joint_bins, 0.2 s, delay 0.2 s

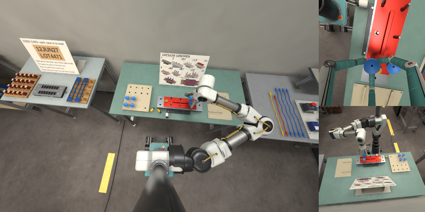R joints 100 67 -74 136 106 -104 95, 430 -258 167, 1 -1 -100, 92 -40 1, 30, tips 0 -21 199, 19 11 199, -18 11 199. Torso joints 295. Base. Camera 102 -8 954, 36 1 -93, 1 -100 -1

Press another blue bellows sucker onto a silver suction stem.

126 129 127 129 126 129 128 22 128 128 128 128 128 128 128 128 128 128 128 128 128
